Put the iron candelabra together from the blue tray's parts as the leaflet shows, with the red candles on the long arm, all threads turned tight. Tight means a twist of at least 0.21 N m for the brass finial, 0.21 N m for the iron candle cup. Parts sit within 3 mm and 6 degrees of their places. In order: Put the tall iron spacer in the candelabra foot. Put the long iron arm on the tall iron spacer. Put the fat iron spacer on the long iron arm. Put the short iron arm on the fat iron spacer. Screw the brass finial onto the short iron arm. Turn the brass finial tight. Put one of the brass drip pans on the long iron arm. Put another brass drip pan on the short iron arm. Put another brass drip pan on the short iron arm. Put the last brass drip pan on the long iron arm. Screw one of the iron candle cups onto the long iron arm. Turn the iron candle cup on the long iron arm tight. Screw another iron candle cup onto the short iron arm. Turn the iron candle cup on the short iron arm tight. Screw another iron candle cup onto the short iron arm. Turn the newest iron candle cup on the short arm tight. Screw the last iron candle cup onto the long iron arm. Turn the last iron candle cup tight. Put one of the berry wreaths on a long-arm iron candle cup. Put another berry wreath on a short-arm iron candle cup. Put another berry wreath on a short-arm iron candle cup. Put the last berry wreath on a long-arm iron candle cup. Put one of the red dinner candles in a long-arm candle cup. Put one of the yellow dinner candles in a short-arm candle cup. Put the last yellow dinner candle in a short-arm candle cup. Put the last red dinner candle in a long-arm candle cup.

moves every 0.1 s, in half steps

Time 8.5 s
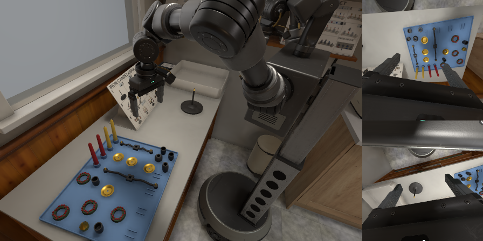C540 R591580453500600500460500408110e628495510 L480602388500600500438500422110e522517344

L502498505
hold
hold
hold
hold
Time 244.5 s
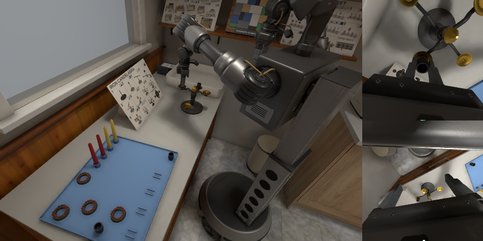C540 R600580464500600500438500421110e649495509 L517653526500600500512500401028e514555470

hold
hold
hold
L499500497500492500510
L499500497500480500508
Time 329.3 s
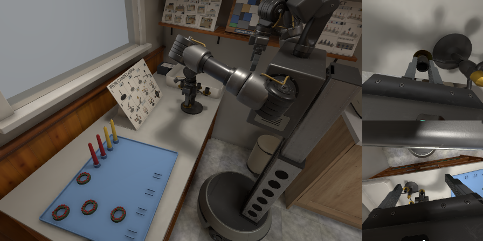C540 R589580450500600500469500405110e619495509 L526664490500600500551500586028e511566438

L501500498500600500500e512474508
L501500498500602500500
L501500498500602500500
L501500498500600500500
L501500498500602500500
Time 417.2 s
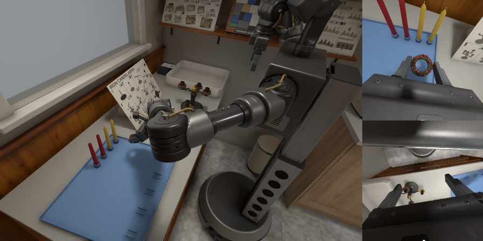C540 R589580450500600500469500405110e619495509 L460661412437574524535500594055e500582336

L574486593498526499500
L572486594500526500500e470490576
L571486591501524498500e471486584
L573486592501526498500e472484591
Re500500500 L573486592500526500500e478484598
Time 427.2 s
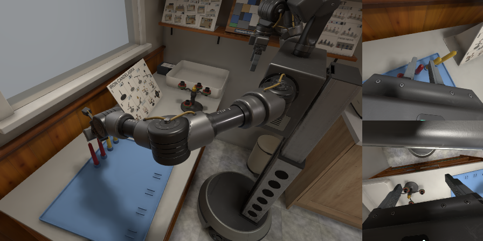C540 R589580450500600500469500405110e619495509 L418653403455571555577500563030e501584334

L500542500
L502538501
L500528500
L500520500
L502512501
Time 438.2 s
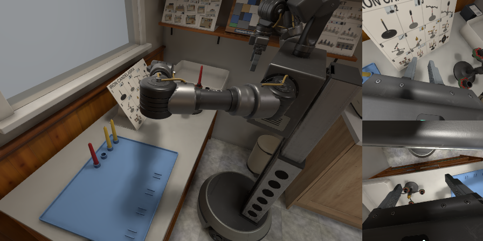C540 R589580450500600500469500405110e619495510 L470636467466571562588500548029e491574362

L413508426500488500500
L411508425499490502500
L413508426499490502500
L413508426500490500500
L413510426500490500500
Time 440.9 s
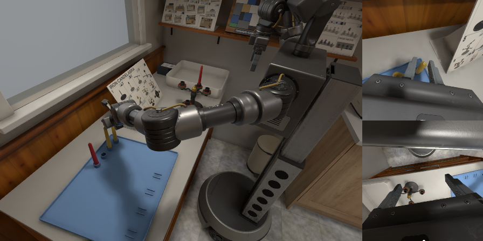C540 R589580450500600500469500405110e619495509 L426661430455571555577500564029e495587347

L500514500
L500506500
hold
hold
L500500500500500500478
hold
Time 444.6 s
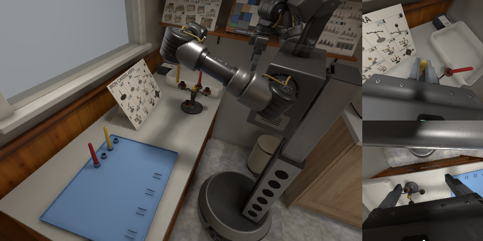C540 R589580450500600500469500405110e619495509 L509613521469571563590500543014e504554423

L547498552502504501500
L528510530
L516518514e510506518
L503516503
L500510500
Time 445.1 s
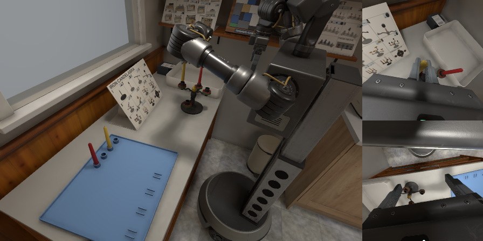C540 R589580450500600500469500405110e619495509 L516615529470570564591500542014e508555431

L500506500
hold
hold
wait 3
L500502500
L500506500
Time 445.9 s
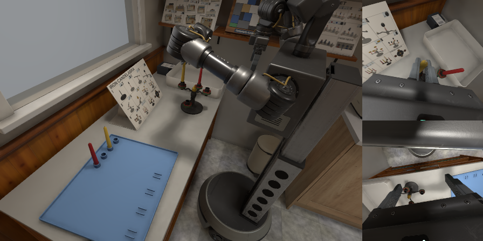C540 R589580450500600500469500405110e619495509 L516616529470570565591500542014e508556431

L500510500
L500512500
L501512498
L501510498
L500510500
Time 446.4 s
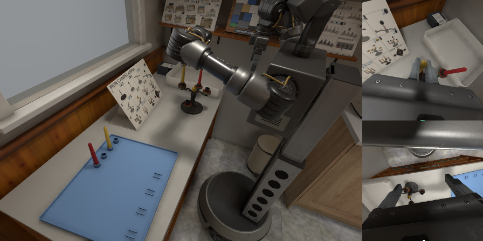C540 R589580450500600500469500405110e619495509 L516619529470570565591500542014e508558431

L500512500
L500512500
L500510500
L500510500
L500510500
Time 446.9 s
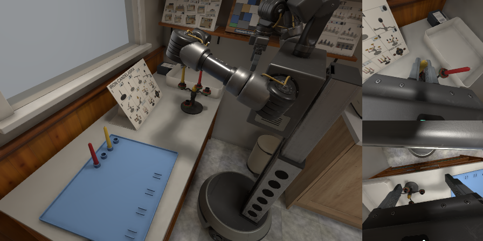C540 R589580450500600500469500405110e619495509 L516622529470570564591500542014e507560432

L500510500
L500508500
hold
hold
L500500500
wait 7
L500500500500500500515
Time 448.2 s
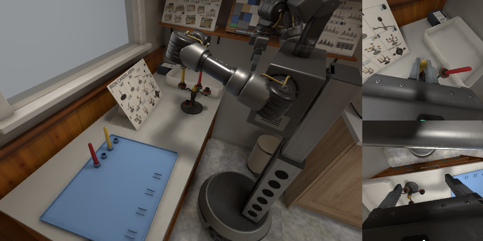C540 R589580450500600500469500405110e619495509 L516623529470570565591500542014e507561432

hold
hold
hold
L502498496
L506492483
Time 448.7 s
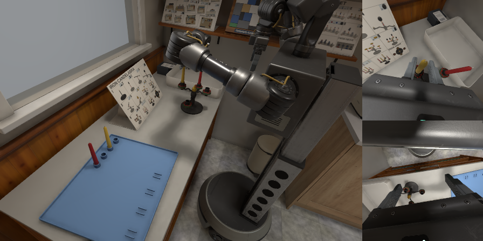C540 R589580450500600500469500405110e619495509 L516623529470570565591500542029e507561432

L510486467498500499500
L509482447
L503482431
L488484411
L473492400
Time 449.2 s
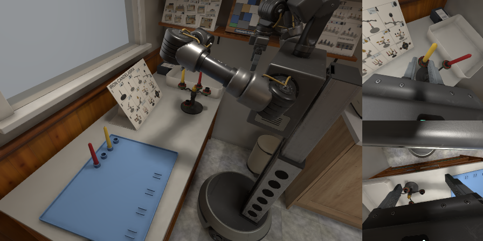C540 R589580450500600500469500405110e619495509 L516619511470571564591500542029e502556421

L458500393
L450506396e461506388
L441512401e466516381
L438516404e472524378
L433520406
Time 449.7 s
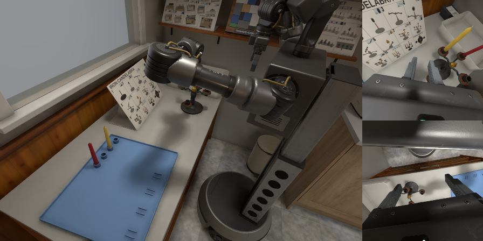C540 R589580450500600500468500405110e619495509 L501621485470571564591500542029e492560391

L431520410
L428522412
L424520415
L421520418
L418520419e520528397
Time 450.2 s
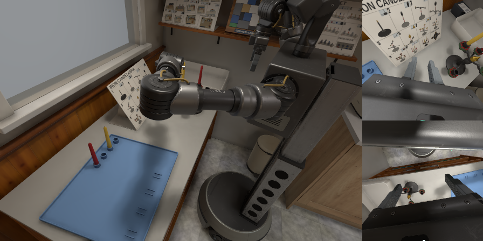C540 R589580450500600500469500405110e619495509 L481627462471571564591500542029e492570360

L416520423e523524410
L417518427e524524423
L413520426e523524434
L412520427e521514448
L409522430
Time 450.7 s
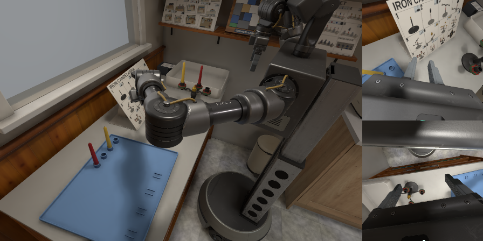C540 R589581450500600500469500405110e619495509 L458632443471571564591500541029e498576341

L410520433
L410518433
L408520432
L409522435
L413524439
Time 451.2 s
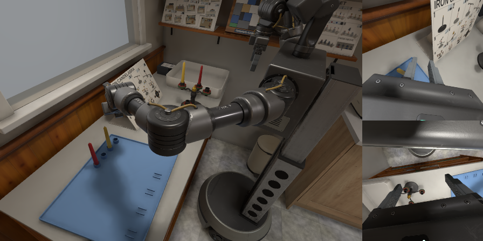C540 R589580450500600500469500405110e619496509 L434638425471571564591500541029e499579337

L425528448
L441528460
L463528475
L482524487
L494518495
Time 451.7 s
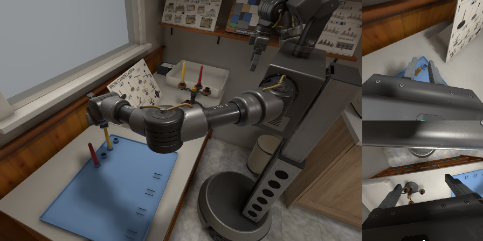C540 R589580450500600500469500405110e619496509 L423645417471571564591500541029e497582341

L498510499
L502504501
hold
hold
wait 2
L500510500
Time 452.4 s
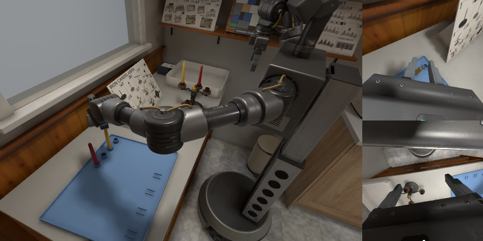C540 R589580450500600500469500405110e619496509 L423646417471571564591500542029e497583341

L501522498
L501534498
L500540500e499512506
L500542500
L500542500
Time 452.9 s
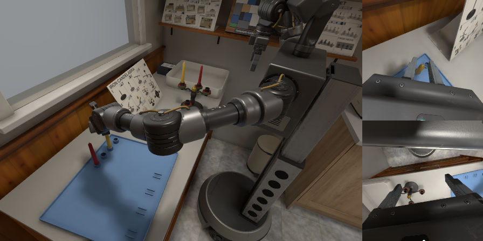C540 R589580450500600500469500405110e619495509 L423656417471571564591500542029e497586343

L502536501
L500528500
L501518498
L500512500
L502506501
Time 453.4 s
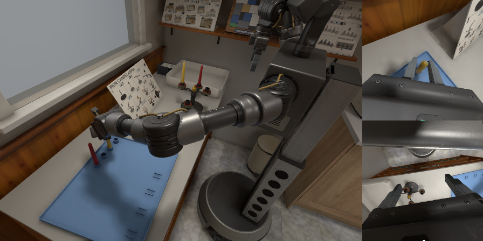C540 R589580450500600500469500405110e619495509 L423662417471571564591500542029e496590344

hold
hold
L500500500
L500500500500500500478
hold
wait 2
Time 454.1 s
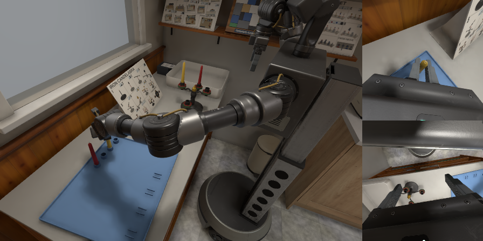C540 R589580450500600500469500405110e619495509 L423662417471571564591500542014e496590344

hold
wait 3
L500486500
L502468501
L505450504500502500500
L512438508500504500500
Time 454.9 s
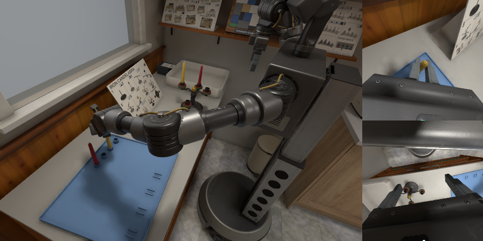C540 R588580450500600500469500405110e619495509 L423656417471571564591500541014e497587343

L531436523502506501500
L553440539500508500500
L571450552500510500500
L581458559500510500500
L585466565500510500500
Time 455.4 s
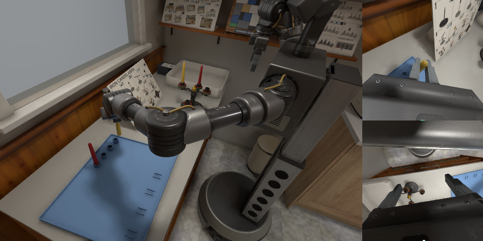C540 R589580450500600500469500405110e619495509 L438642428475571566594501535014e499581338

L587472565501510498500
L589474566501510498500e497484507
L589476564500510500500
L589476564500510500500
L589476566500510500500
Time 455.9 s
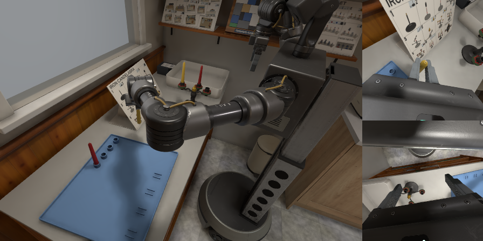C540 R589580450500600500469500405110e619496509 L461635445481571568596500527014e498578340

L589476566500510500500
L588476564501510498500
L588476564501510498500e484478545
L590476567500512500500
L588476564500510500500
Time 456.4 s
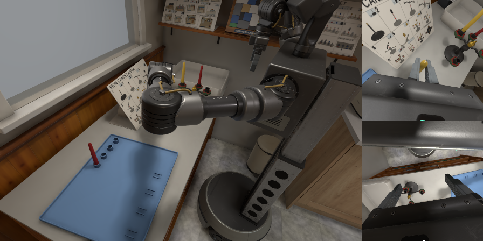C540 R588580450500600500469500405110e619495509 L484629462487571570598500518014e494573352

L589476564500510500500
L588476564500510500500
L589476564498510499500
L588476564500510500500e494468587
L589474566500510500500e499462594
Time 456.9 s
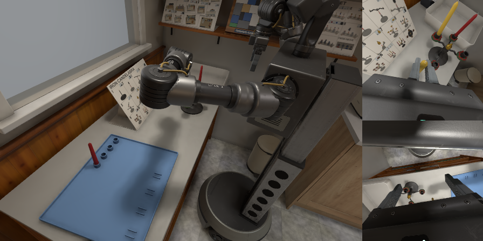C540 R589580450500600500469500405110e619495509 L507623478493571570600500509014e490567372

L589474566500510500500e505462596
L591476565500510500500e510464599
L589476564500510500500
L588476564500510500500
L588476562500510500500
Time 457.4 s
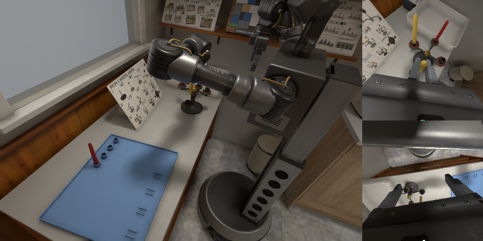C540 R589580450500600500469500405110e619495509 L531616496499571570600500500014e494558398

L588478562501510498500
L585478560500510500500
L579484558500508500500e542472582
L570492549500506500500
L555502538502506501500
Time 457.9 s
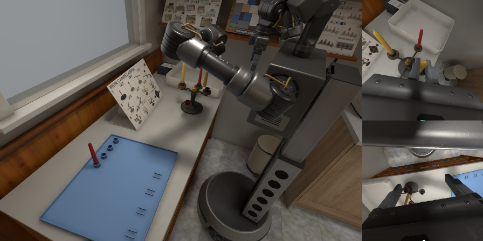C540 R589580450500600500469500405110e619495509 L552612511505571570600500493014e504551421

L533512524
L513520510501502498500
L504518502
L501510498
L501504498
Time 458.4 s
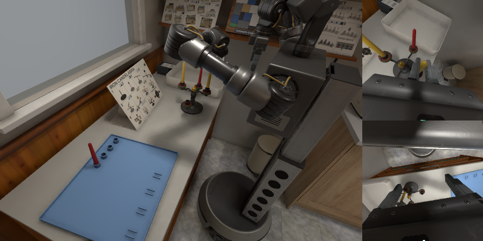C540 R588580450500600500469500405110e619495509 L557615514507571570600500491014e506554427

L500502500
hold
hold
hold
hold
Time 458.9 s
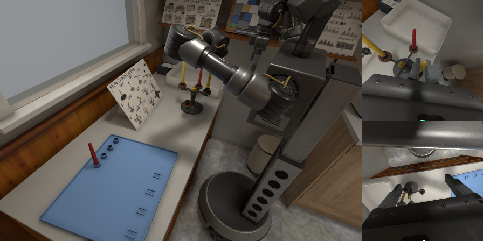C540 R589580450500600500469500405110e619495509 L557616514507571570600500491014e506554426

hold
L502502501
L499504502
L499506502
L500508500
L500510500
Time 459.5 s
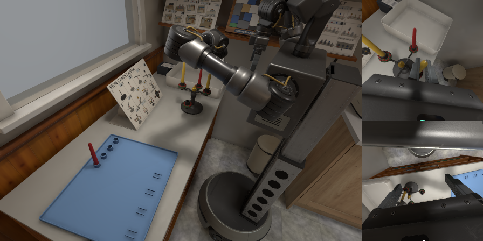C540 R589580450500600500469500405110e619495509 L557617514507571570600500491014e506555427

L500512500
L500512500
L500512500
L500512500
L500512500
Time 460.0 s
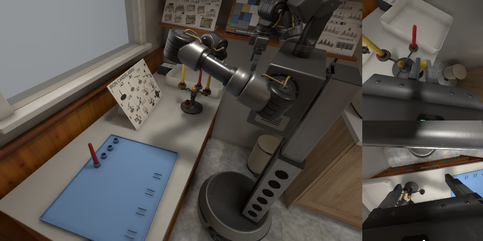C540 R589580450500600500469500405110e619495509 L557620514507571570600499491014e505558427

L500510500
L499510502
L499510502
L499510502
L500508500
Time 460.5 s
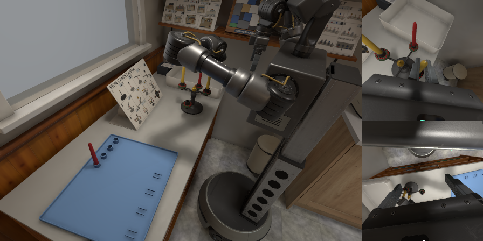C540 R589580450500600500469500405110e619495509 L557623514507571570600499491014e505560428

hold
hold
hold
L500500500500500500500
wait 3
L500500500500500500515
hold
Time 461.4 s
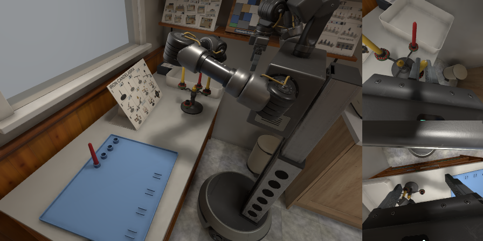C540 R589580450500600500469500405110e619495509 L557623514507571571600500491014e505561428

hold
hold
L500498496
L499492482
L495484467499500502500
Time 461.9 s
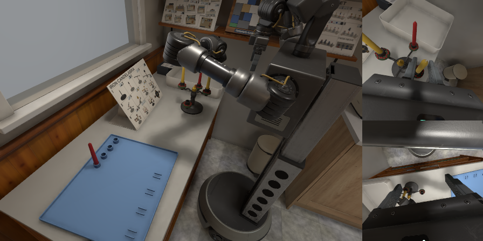C540 R589580450500600500469500405110e619495509 L557622513507571571600500491029e504560427

L492478450
L481476439500498500500
L460480434500496500500
L437486434500492500500
L418496439500492500500
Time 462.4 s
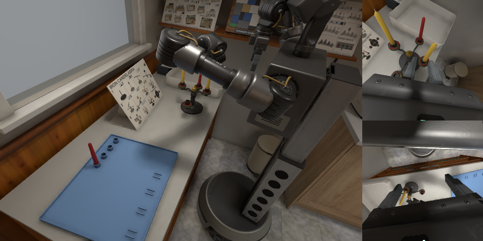C540 R589580450500600500469500405110e619495509 L548617498504570571600500494029e498555411

L406506445498492499500e463520391
L399512452498492499500e471530395
L397512456500490500500e478532398
L398514454500490500500
L400514455500492500500
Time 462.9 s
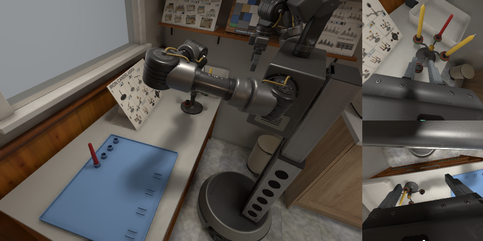C540 R589580450500600500469500405110e619495509 L522620484498571571600500502029e491563383

L399516452500492500500
L400516450500490500500
L403516447500490500500
L405514444500490500500e510518424
L405514442500490500500e513512431
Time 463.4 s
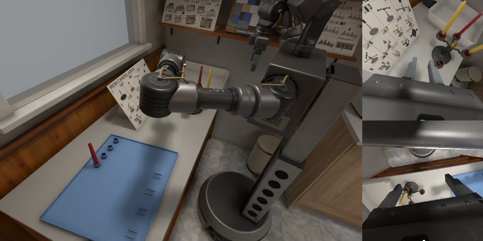C540 R588580450500600500469500405110e619495509 L496624471493571570599500510029e491571361

L405514438499490502500
L408516437499492502500
L409516435500492500500
L412516432500490500500
L415514431500490500500
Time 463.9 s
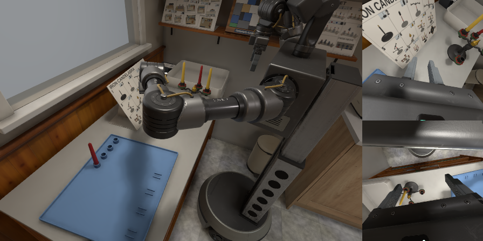C540 R589580450500600500469500405110e619495509 L472628454487571569598500518029e495575346

L417514427500490500500
L417516425500490500500e516502464
L418516424500490500500
L421514423499490502500
L422516419499490502500
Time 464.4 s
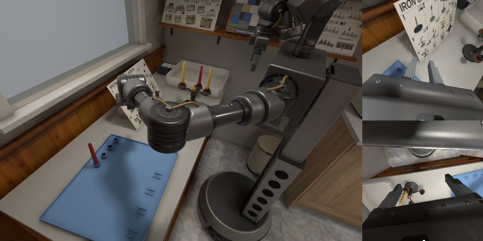C540 R589580450500600500469500405110e619496509 L450632434481571568596500526029e500577336

L425516418500492500500
L427516414500492500500
L429516415500490500500
L433514415500490500500
L435516416499490502500
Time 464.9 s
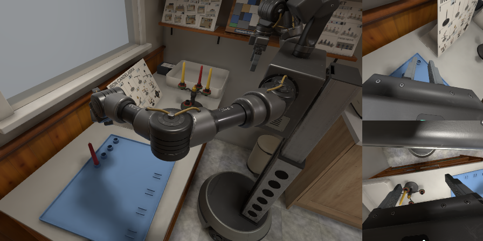C540 R589580450500600500469500405110e619496509 L431636412476571567594499534029e501579333

L434518413499490502500
L440522418500492500500
L450524431500492500500
L464524453
L480526471497496501500
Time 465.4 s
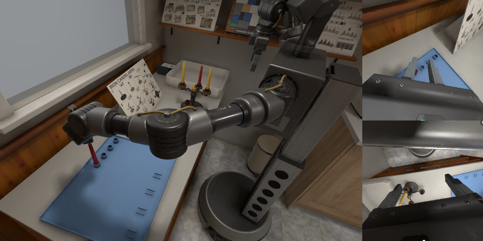C540 R588580450500600500469500405110e619496509 L416642392472570565592500540029e499581336

L490522489
L495516496500498500500
L500508500
hold
L500500500
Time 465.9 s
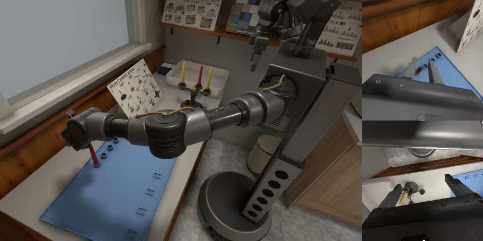C540 R589580450500600500469500405110e619496509 L415646391471571565591500541029e499583338

hold
hold
hold
L503510499
L503522497
L503534497
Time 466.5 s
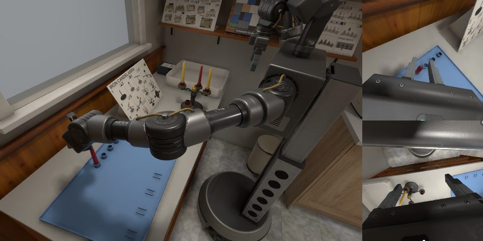C540 R589580450500600500469500405110e619496509 L415649390471571564591500541029e499584338

L500538500
L499542502
L499542502
L502536501
L503528499
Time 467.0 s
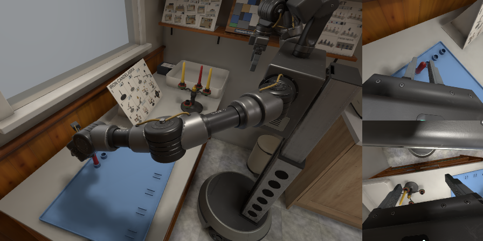C540 R588580450500600500469500405110e619496509 L415659391471571565591500541029e498589340

L500518500
L500512500
L500506500
L500504500
hold
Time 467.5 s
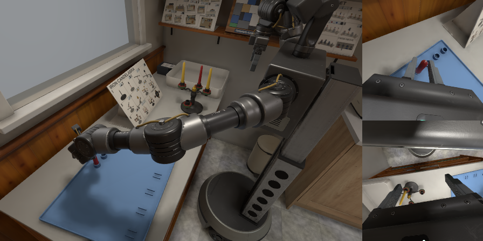C540 R589580450500600500469500405110e619496509 L415662391471571564591500541029e498591340

hold
L500498500500500500478
hold
hold
hold
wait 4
